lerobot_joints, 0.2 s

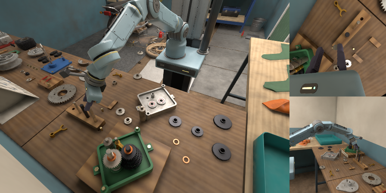R joints 11 55 18 55 -63 58 -136, 814 -104 162, 45 -36 -82, -62 -78 0, 39. Torso joints 523. Base. Camera 1006 273 538, -60 -35 -72, -48 88 -3
{"j1.pos": 10.7, "j2.pos": 54.7, "j3.pos": 18.4, "j4.pos": 55.3, "j5.pos": -62.7, "j6.pos": 58.2, "j7.pos": -136.0, "grip.pos": 54, "t1.pos": 523.0, "forward.pos": 0.0, "left.pos": 0.0, "turn_left.pos": 0.0}

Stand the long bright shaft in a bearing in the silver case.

{"j1.pos": 10.6, "j2.pos": 55.4, "j3.pos": 18.0, "j4.pos": 56.6, "j5.pos": -63.0, "j6.pos": 56.2, "j7.pos": -133.8, "grip.pos": 28, "t1.pos": 523.0, "forward.pos": -0.1, "left.pos": 0.0, "turn_left.pos": 0.0}
